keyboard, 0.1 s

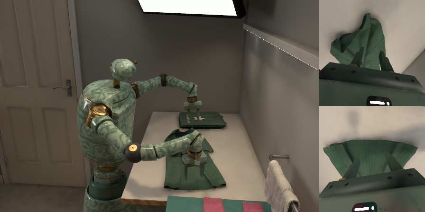R 163 823 1303, 1 99 11, -96 4 -26, 73. L 227 754 1876, 10 97 -23, 95 -16 -26, 44. Base. Camera 1708, 0 33 94, 100 1 0

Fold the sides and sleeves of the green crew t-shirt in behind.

R> a4 r6 w5 i2 q3 l1 x7 L> d5 s10 i1 e3 l1
